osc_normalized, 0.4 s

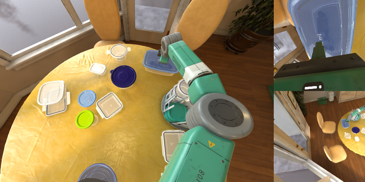R 726 -77 99, 39 -2 -92, -92 4 -39, 0. Base. Camera 256 11 615, 36 7 -93, 20 -98 0

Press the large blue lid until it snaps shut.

[0.013, -0.006, 0.397, 0.000, 0.000, 0.000, 0.92, 0.000, 0.000, 0.000]
